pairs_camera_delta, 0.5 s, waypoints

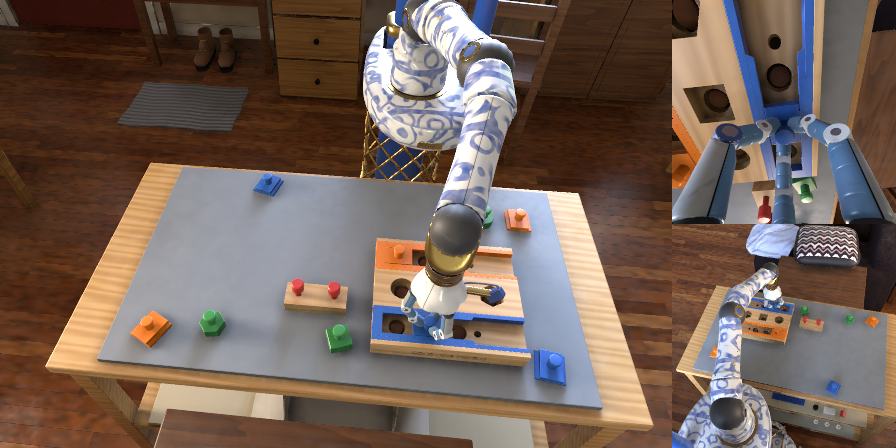R 170 178 874, 0 67 74, -66 55 -51, 12, tips 0 -13 145, 13 6 145, -13 7 145. Base. Camera 843, 1 -65 -76

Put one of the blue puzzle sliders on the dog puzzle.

position x=-56 y=-4 z=+3 rotation rx=+0.1 ry=-0.1 rz=+0.1 grip=-12 thumb thumb_x=+0 thumb_y=+13 thumb_z=-6 index index_x=-16 index_y=-8 index_z=-9 middle middle_x=+16 middle_y=-11 middle_z=-10 | base forward=+0 left=+0 turn_left=+0.0
